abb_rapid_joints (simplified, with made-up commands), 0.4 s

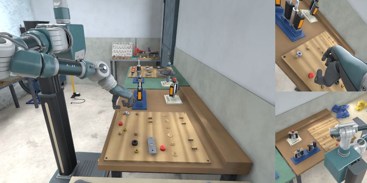R joints 92 85 -118 137 41 -45 52, 392 -221 79, 1 0 -100, 94 33 1, 18, tips 17 24 107, 17 69 108, 7 44 74, -10 40 66, -21 39 60. Torso joints 731. Base. Camera 499 -869 440, -6 92 -38, 100 7 1
MoveAbsJ [92.5,85.3,-117.9,137.1,40.9,-45.2,51.5], v10, fine, tool0;
g_MoveTo 17.5;
Set_thumb [17.1,24.0,106.5];
Set_index [17.1,69.3,108.2];
Set_middle [6.6,43.7,74.0];
Set_ring [-9.8,40.1,65.9];
Set_little [-21.4,38.6,59.7];
Set_torso [731.1];
Set_base [0.0,0.0,0.0];

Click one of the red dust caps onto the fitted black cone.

MoveAbsJ [85.0,86.7,-121.9,132.6,30.9,-35.3,51.8], v200, fine, tool0;
g_MoveTo 17.1;
Set_thumb [17.0,23.9,106.5];
Set_index [17.2,69.3,108.2];
Set_ring [-9.8,40.0,65.9];
Set_little [-20.9,38.7,59.0];
Set_base [0.2,0.1,0.0];
